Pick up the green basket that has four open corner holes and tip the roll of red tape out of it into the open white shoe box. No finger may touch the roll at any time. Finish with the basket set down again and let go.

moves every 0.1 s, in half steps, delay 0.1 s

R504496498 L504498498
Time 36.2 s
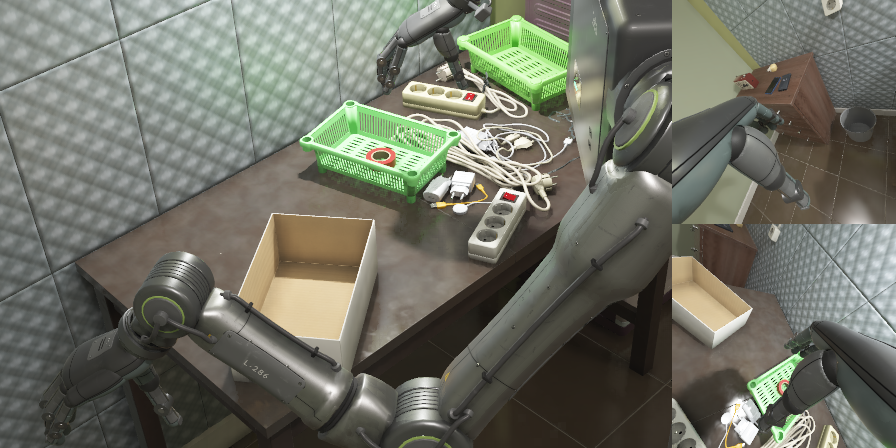C538 R518744661500600500400500506115t518487647i525624648m505625649r485625645l467623622e603640697 L410744470500600500600500494114t518513647i525376648m505376649r485375645l467377622e505733445

R495498503502496499500t500503501i500496501m500496500r500496500l500497501
R480502506503490496500t500507501i500493501m500493500r500493500l500495503
R467506511504484495500t500510501i500490501m500490500r500490500l500493504
R462508509503480494500t500511500i500490500m500489500r500490500l500494503
R456512510503478494500t500511500i500490500m500489500r500489500l501494503
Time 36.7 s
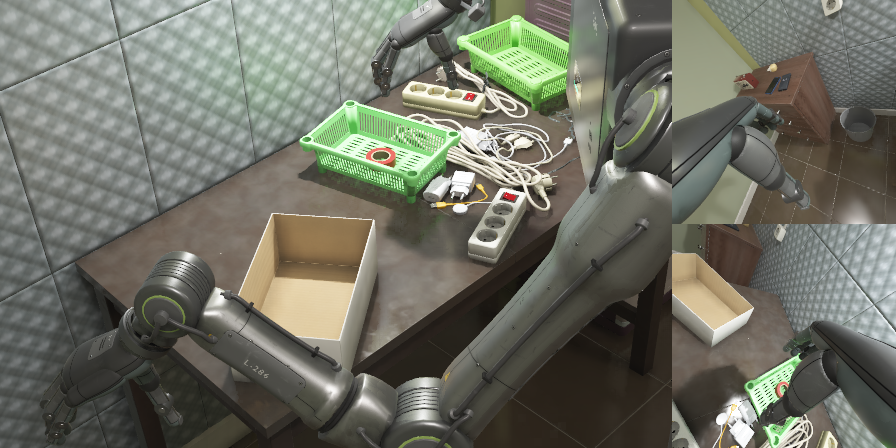C538 R515745662502600502400502501102t518496648i525615650m505616649r485616645l466617625e605646697 L410744470500600500600500494114t518513647i525376648m505376649r485375645l467377622e505733446

R451514510505474493500t500510500i500490500m500489500r500489500l500495502
R447518511505470493500t500511500i500490500m500489500r500489500l500494502 L501500497
R440524512506466490500t500511500i500490500m500489500r500489500l500491502
R437530514506460490500t500510500i500490500m500489500r500489500l500490501
R435534515507456487500t500510500i500490500m500489500r500489500l500490500
